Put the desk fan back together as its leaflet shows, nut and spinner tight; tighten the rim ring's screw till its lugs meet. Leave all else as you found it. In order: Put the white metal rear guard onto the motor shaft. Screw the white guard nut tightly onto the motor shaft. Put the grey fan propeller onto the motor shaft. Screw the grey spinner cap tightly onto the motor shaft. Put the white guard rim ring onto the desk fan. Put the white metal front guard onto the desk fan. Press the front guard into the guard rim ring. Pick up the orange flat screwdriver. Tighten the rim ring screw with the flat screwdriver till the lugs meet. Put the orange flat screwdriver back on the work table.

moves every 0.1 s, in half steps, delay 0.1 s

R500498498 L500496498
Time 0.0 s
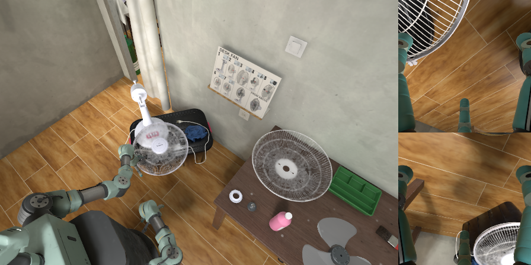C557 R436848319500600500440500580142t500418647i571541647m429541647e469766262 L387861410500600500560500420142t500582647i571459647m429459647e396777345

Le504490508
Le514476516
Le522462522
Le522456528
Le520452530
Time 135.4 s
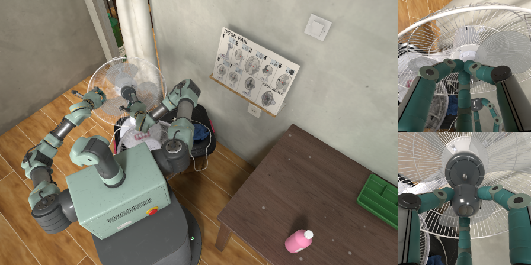C557 R408790489462531587578460548038t500475645i524515645m476514646e486732454 L370773488506548587503412548000t500507646i507496646m493495647e332755376

R470500524 L502526546
R476502524502498500500 L502526546
R482502524 L502526546
R488504522 L502524544
R492502516 L502516530
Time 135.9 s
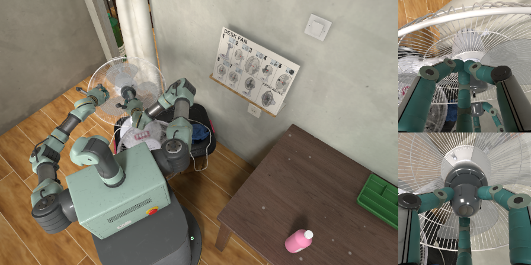C557 R403791494460530587577460549038t500475645i524515645m476514646e482731454 L370779498506548587503413548000t500507646i507496646m493495647e339754382

hold
L500500502
hold
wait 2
Ri463476471m540479470
hold
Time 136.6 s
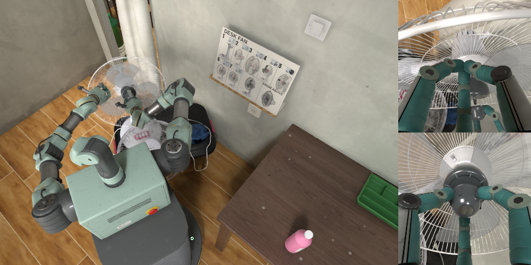C557 R403792496460530587577460549038t500475645i524515645m476514646e481731454 L370780500506548587503412548000t500507646i507496646m493495647e341754383

R500498496
L498496494
hold
L498498496
hold
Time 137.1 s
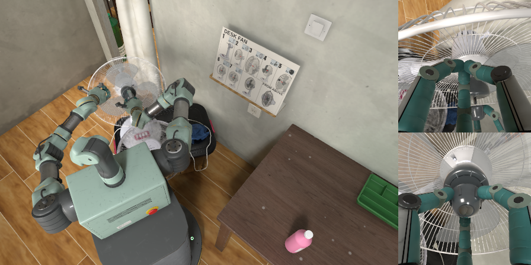C557 R403792496460530587577460549038t500475645i524514645m476514646e481731454 L370780500506548587503412548000t500507646i507496646m493495647e341754383

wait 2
L500496496
R500498498500502500500
R500500502
R498502506
R496500508
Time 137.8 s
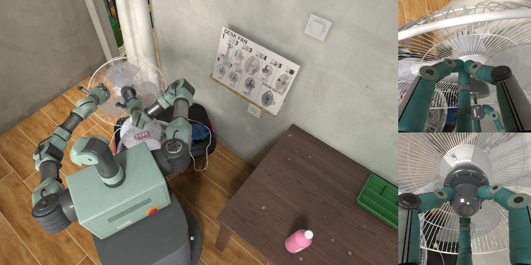C557 R403792496461530587578460549038t500475645i524514645m476514646e481732454 L370780500506548587503412548000t500507646i507496646m493495647e341754383

R496500508
R496500506
R496500506
hold
R498498502
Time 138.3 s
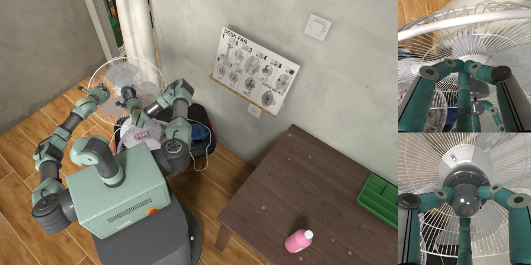C557 R402793498461530587578460549038t500475645i524514645m476514646e480732454 L370780500506548587503412548000t500507646i507496646m493495647e341754383

R498498502
R498498504
hold
hold
Ri461478471m538477470
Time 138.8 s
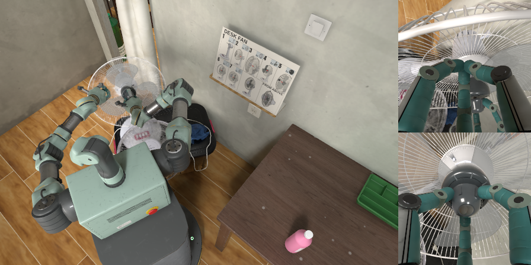C557 R402793499461530587578460549038t500475645i525513645m477515646e479732454 L370780500506548587503412548000t500507646i507496646m493495647e341754383

hold
hold
R498498498
R498498500
R498498502
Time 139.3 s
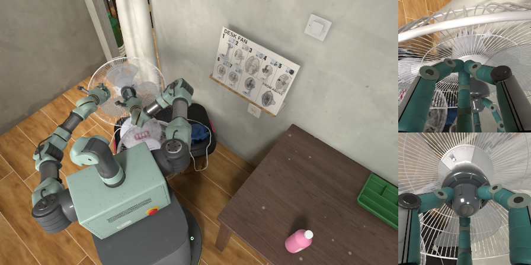C557 R402793499461530587578460548038t500475645i524514645m476514646e479732454 L370780500506548587503412548000t500507646i507496646m493495647e341754383

R500496496
hold
hold
hold
hold
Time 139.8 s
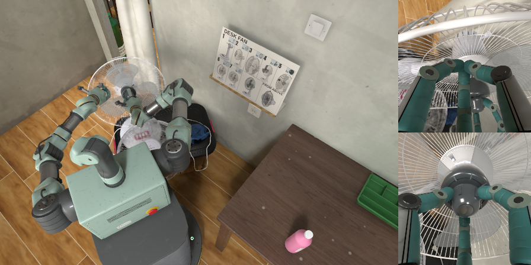C557 R402793499461530587578460548038t500475645i524514645m476514646e479732454 L370780500506548587503412548000t500507646i507496646m493495647e341754383

hold
R498498496484512538500
R498496496468526576500
R498496496456536604500
R498494498452538614500
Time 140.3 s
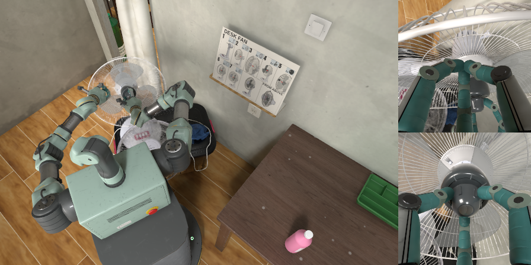C557 R401793499462529588591494542038t500475645i524514645m476514646e483738453 L370780500506548587503412548000t500507646i507496646m494496647e341754383

R498494498450538616500
R500494498450538618500
R500492498452540618500e524560476
R500492498452540618500
R500492498452540618500
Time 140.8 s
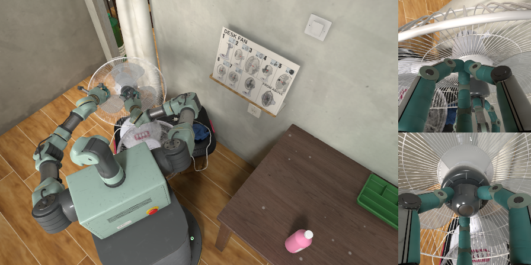C557 R401793499462529588567574504038t500475645i524514645m476514646e490751448 L370780500506548587503412548000t500507646i507496646m494496647e341754383

R502492500452540618500
R502492500452540618500
R504494500454540616500
R504494500454540616500e506560464
R504494500454540616500
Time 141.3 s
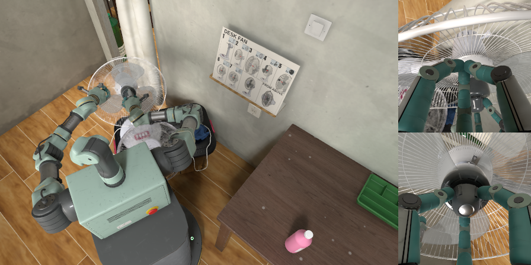C557 R402792500463530588487592463038t500475645i524514645m476514646e493764441 L370780500506548587503412548000t500507646i507496646m494496647e341754383

R504494500452540618500 Lm506502498
R504496498452542618500
R504496498452542618500e490562452
R504498498452542616500
R504498498452542616500
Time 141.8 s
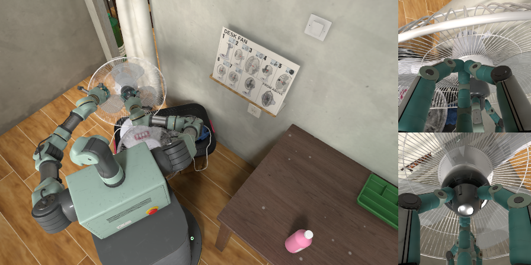C557 R402793500463531588417532454038t500475645i524514645m476514645e492777431 L370780500506548587503412548000t500507646i507496646m494496647e341754383

R504498498452542616500
R504500498452542616500
R504500498452542616500e462562436
R502500496452542616500
R502500496452542616500i461479472m539478470
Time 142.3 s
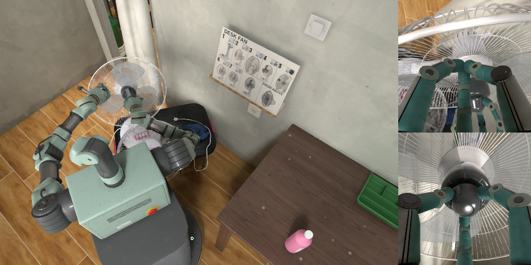C557 R402793500463531587418445485038t500475645i524514645m476514645e486790418 L370780500506548587503412548000t500507646i507496646m494496647e341754383

R500500496452542616500
R500500496454540610500 Lm505502497
R500500496466528580500e448528450
R500500496
hold
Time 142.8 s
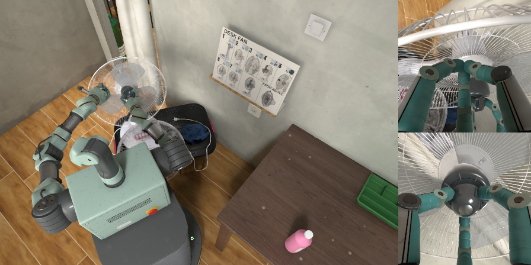C557 R402793500462531587471407521038t500475645i524514645m476514645e476799406 L370780500506548587503412548000t500507646i507496646m494496647e341754383

hold
hold
Rt500523490i469483482m532482480
Rt500508497i488494496m512493495
Rt500499500i500500501m499500500
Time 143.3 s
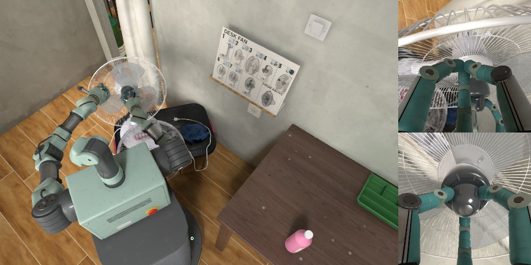C557 R402793500462531587473406521039t500474646i525514645m476514646e475799405 L370780500506548587503412548000t500507646i507496646m494496647e341754383

Rt500498500i501501500m499501500
Rt500497500i502501500m498501500
Rt500496500i503501500m498501500
Rt500495500i504502500m496501500
Rt500495500i504502500m496502500
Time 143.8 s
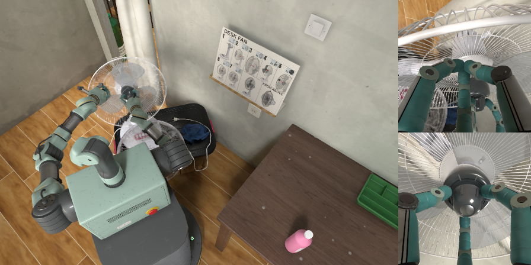C557 R402794500462532587472407522048t500469646i529517646m472516646e475799405 L370780500506548587503412548000t500507646i507496646m494496647e341754383

Ri502501500m498501500
hold
R500496498504498494500t500499501
R500496498516488462500
R500496498532474424500
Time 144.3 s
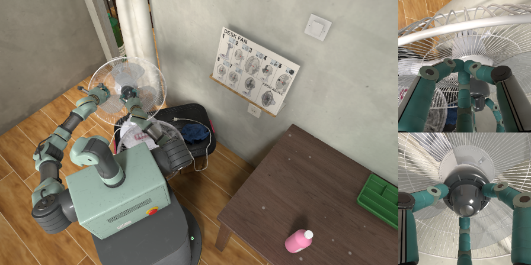C557 R402794499462531587467408519054t500465647i531518646m470517646e476798406 L370780500506548587503412548000t500507646i507496646m494496647e341754383

R500494498544464396500e558454574
R500496498550460384500
R500496498550460380500
R500498498550460378500
R500498498550458378500
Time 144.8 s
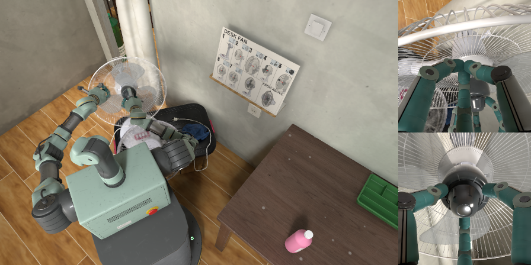C557 R402793499464531588411461477054t500465647i531518646m470517646e487789421 L370780500506548587503412548000t500507646i507496646m494496647e341754383

R502498498550458378500e532430572
R502496498550458378500
R502496498550458378500
R500496498550458380500
R500496498552458380500
